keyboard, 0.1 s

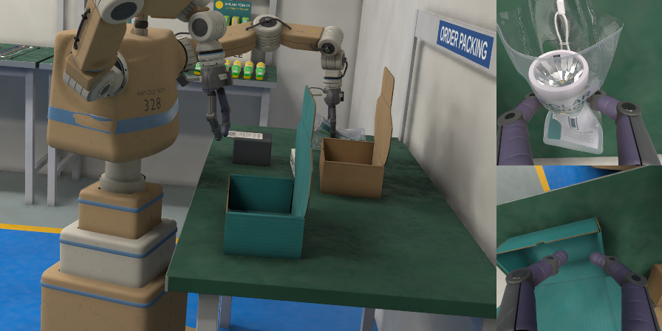R -31 371 1666, 20 98 -6, 29 0 96, 28, tips 0 -23 146, 0 21 146. L 311 509 2402, 9 100 0, 3 0 100, 31, tips 0 9 145, 0 -39 146. Base. Camera 1347, 2 26 97, 100 -8 0

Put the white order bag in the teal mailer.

L> a3 r10 l1 x14
